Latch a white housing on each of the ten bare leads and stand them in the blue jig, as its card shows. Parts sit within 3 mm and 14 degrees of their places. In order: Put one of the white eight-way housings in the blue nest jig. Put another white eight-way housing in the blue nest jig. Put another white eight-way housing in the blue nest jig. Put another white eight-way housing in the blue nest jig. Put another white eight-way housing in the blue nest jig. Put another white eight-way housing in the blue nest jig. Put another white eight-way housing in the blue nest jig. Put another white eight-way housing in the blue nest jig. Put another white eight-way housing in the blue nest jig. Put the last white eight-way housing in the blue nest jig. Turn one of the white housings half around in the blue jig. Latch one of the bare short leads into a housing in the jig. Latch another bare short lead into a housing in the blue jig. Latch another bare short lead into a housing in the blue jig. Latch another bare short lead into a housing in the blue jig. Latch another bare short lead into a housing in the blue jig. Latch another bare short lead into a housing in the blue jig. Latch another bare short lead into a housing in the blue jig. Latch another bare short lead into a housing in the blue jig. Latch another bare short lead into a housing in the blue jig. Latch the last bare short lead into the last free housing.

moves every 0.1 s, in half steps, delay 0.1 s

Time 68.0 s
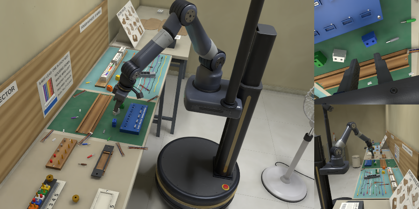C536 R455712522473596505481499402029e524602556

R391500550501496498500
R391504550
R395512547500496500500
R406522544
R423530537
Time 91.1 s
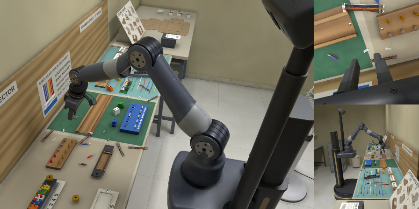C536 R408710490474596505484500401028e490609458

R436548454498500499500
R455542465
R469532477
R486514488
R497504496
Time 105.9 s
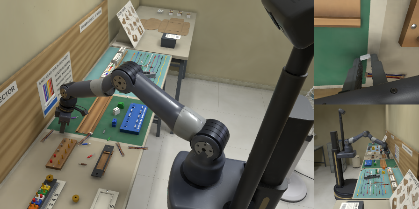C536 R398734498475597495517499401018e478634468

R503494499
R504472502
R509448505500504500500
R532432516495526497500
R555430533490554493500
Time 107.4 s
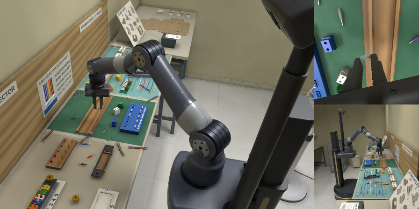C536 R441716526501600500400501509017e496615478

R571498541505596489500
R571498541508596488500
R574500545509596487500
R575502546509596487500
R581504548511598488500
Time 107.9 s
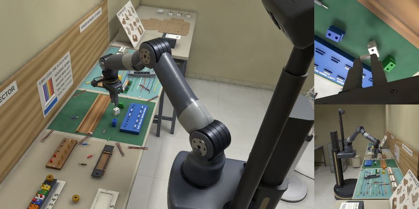C536 R460716538514599500446507584017e502615484

R584508550514596487500
R583518549512584486500
R570526543509568487500
R546534528507544490500
R522536514503518495500
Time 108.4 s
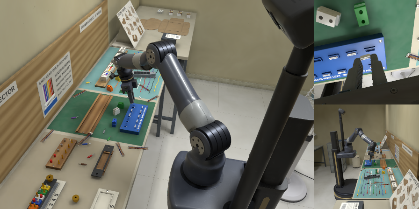C536 R479722550525597496513501599017e507622493

R507522504
R503506499
hold
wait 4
R499498497
hold
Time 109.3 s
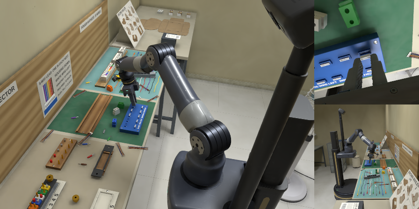C536 R480726551525597496515501599017e507624495

hold
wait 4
R504502497502502501500
R504506497
R503508499
R501508498
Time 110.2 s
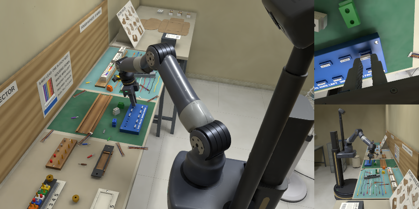C536 R480727551525597496516500599017e507624495

R501508498
R501508498
hold
R501504498
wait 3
R498502499
R499502497
R500502496
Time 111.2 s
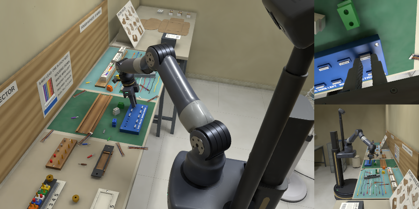C536 R480728551525597496516500599017e507625495

R502502496
R504504497500500500500
R503504499
R500502500
R498500499
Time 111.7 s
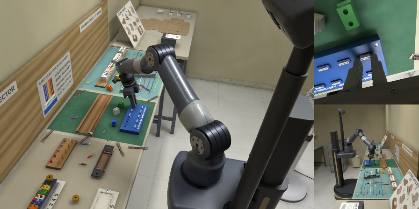C536 R480729551525597496516500599017e507625495

hold
hold
R499500497
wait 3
R501498498500500500510
R501498498500500500507
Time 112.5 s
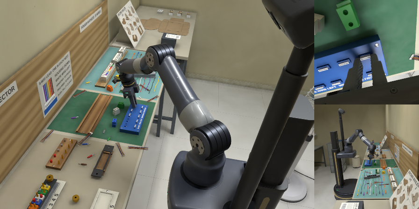C536 R480729551526597496516500599018e507625495

hold
hold
R500494500
R501472503501492503500
R502450514501480503504
R506444546501454503500
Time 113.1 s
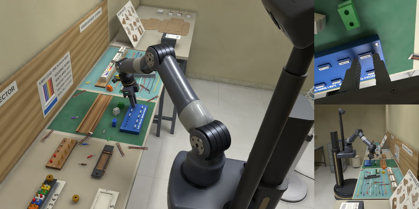C536 R480725551525597498512499599024e508622494

R507454578501428503504
R506476593501418498500
R504498592502422496500
R504514572502444496500
R503518547502468496500
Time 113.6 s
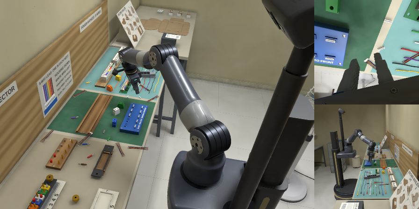C536 R481718573521597513450499586029e510629500

R502512523501486498500
hold
R501498498
hold
R503500499
R513508505500502500500
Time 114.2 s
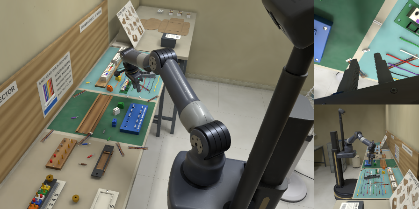C536 R481721578521597515442500581029e510632501

R524518510500506500500
R527536514500508500500
R523550512501510498500
R515552506
R504544500
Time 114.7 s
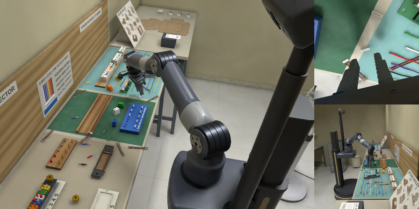C536 R486730581522596514447500585029e511639505

R501530498
R501518498
R501506498
hold
hold
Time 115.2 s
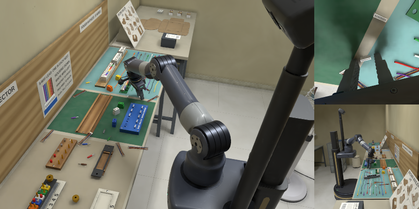C536 R486735581523596514447500585029e511642506

R501498498
R501492498
hold
R501494498502498501471
hold
R501496498500500500500
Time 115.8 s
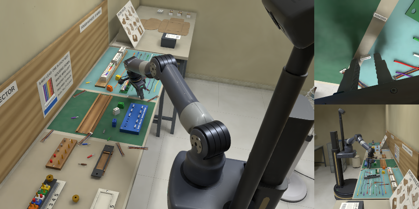C536 R486734581522596515446499584019e511641505

hold
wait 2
R501496498
R502474496
R499448493499494502500
R495428475495468506500
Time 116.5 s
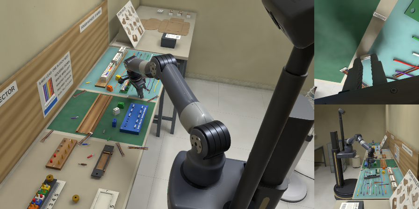C536 R486731581522596515446500584017e512637504

R491426452491438509500
R485442434488418510500
R482468421485410508500
R480484420487404507500
R481492423489402508500
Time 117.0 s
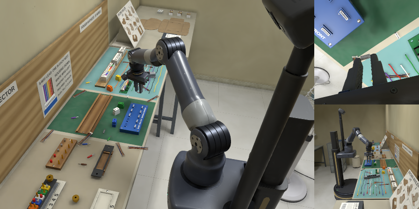C536 R483717565504599514405500533017e517613493

R483496424494400508500
R482498426497402510500
R481498423503402511500
R480500420508402511500
R480502417513402509500
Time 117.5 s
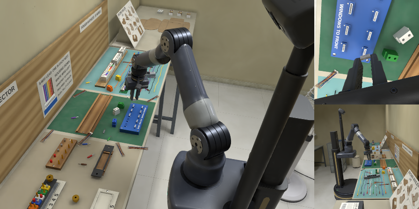C536 R478716544485599507418492444017e520602484

R478508412516404508500
R480518416517416506500
R480530425514428503500
R489538452509454500500
R495538479504482500500
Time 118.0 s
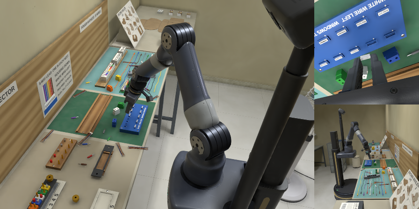C536 R472721523475597505481500402017e518598477

R499524493500496500500
hold
hold
hold
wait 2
R502504501
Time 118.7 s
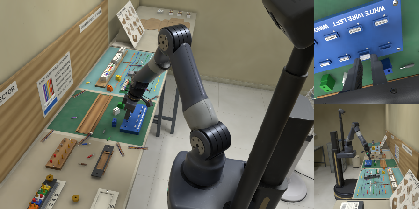C536 R472725521475597504484501401017e517600479

R501508503499500502500
R500508500
R500506500
R501508498
R502510501
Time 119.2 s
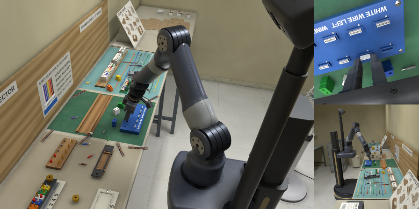C536 R472728522474597504484500401017e516601480

hold
hold
hold
R501500498500500500510
R501500498500500500507
hold
